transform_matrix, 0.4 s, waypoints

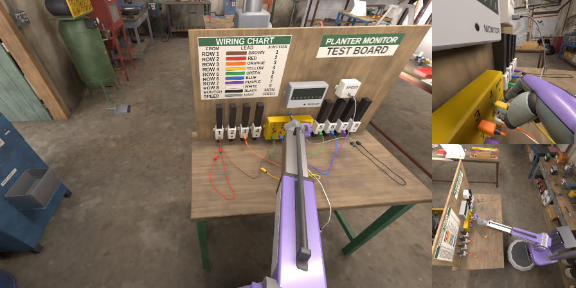R 834 -499 982, 65 -15 -75, -12 -99 10, 0, tips 18 40 121, 15 64 122, 7 33 70, -8 29 63, -17 31 56. Base. Camera 38 154 1692, 72 -14 -67, -19 -98 0
matrix: 0.753 -0.120 0.648 0.834 -0.025 -0.988 -0.154 -0.499 0.658 0.100 -0.746 0.982; gripper: 0.000; thumb: 0.018 0.040 0.121; index: 0.015 0.064 0.122; middle: 0.007 0.033 0.070; ring: -0.008 0.029 0.063; little: -0.017 0.031 0.056
base: 0.000 0.000 0.000

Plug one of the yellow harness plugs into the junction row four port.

matrix: 0.752 -0.120 0.648 0.837 -0.024 -0.988 -0.154 -0.500 0.659 0.100 -0.745 0.982; thumb: 0.020 0.061 0.111; index: 0.020 0.039 0.114; middle: 0.007 0.033 0.071; ring: -0.008 0.029 0.062; little: -0.016 0.031 0.056
